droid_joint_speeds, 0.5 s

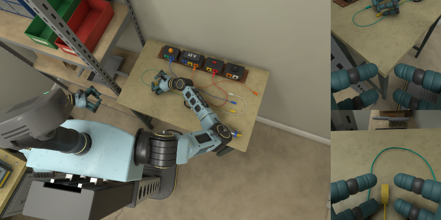R joints 21 46 -45 98 98 -41 27, 470 -80 16, 26 82 -52, 95 -30 0, 18, tips 19 -17 109, 19 17 109, -19 17 109, -19 -17 109. L joints -34 16 19 141 73 -81 31, 319 165 92, 35 -74 -57, -91 -42 0, 17, tips 19 17 109, 19 -17 109, -19 -17 109, -19 17 109. Torso joints 687. Base. Camera 17 -329 983, 29 16 -94, 13 -98 -13

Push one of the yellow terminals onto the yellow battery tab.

[0.00, 0.00, 0.00, 0.00, 0.00, 0.00, 0.00, 1.00, 0.000, 0.015, 0.000, 0.000, -0.012, 0.000, 0.000, -0.014, 0.000, 0.000, 0.013, -0.001, 0.00, 0.00, 0.00, 0.00, 0.00, 0.00, 0.00, 0.84, 0.000, 0.000, 0.000, 0.000, 0.000, 0.000, 0.000, 0.000, 0.000, 0.000, 0.000, 0.000, 0.000, 0.000, 0.000, 0.000]
